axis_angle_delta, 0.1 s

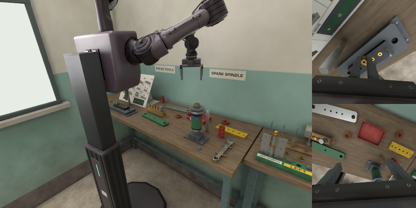R 436 -273 318, 0 0 -100, 26 -97 0, 110. L 414 326 115, -9 12 -99, -84 -55 1, 14. Base. Camera -504 -678 561, 74 56 -37, 57 -82 -8

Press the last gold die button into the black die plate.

right position: 0.0 0.0 0.0
left position: -2.3 4.6 -0.5; rotation: 0.43 0.01 0.90 1.3; gripper: 0.0
base: 0.0 0.0 0.0
